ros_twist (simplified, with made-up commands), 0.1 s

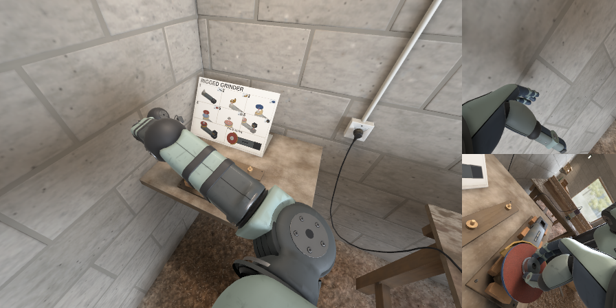R 475 -382 119, 0 -1 -100, -100 2 0, 26, tips 15 20 105, 21 58 106, 5 59 106, -8 36 47. L 518 133 254, 5 4 -100, -100 -2 -5, 81, tips 13 11 103, 18 -89 104, 3 -90 105, -10 -90 102. Base. Head -58 45. Camera 98 -70 630, 38 -60 -70, -84 -54 0

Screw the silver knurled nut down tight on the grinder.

right_twist: {linear: {x: -0.005, y: -0.003, z: 0.000}, angular: {x: 0.01, y: -0.02, z: 1.76}}
right_gripper: {position: 0.028}
right_thumb: {thumb_x: -0.001, thumb_y: -0.012, thumb_z: 0.001}
right_index: {index_x: 0.001, index_y: 0.014, index_z: 0.010}
right_middle: {middle_x: 0.000, middle_y: 0.000, middle_z: 0.000}
right_ring: {ring_x: 0.000, ring_y: 0.000, ring_z: 0.000}
left_twist: {linear: {x: 0.000, y: 0.000, z: 0.000}, angular: {x: 0.00, y: 0.00, z: 0.00}}
left_gripper: {position: 0.081}
left_thumb: {thumb_x: 0.000, thumb_y: 0.000, thumb_z: 0.000}
left_index: {index_x: 0.000, index_y: 0.000, index_z: 0.000}
left_middle: {middle_x: 0.000, middle_y: 0.000, middle_z: 0.000}
left_ring: {ring_x: 0.000, ring_y: 0.000, ring_z: 0.000}
cmd_vel: {linear: {x: 0.000, y: 0.000}, angular: {z: 0.00}}
head: {pan: 0.00, tilt: 0.00}
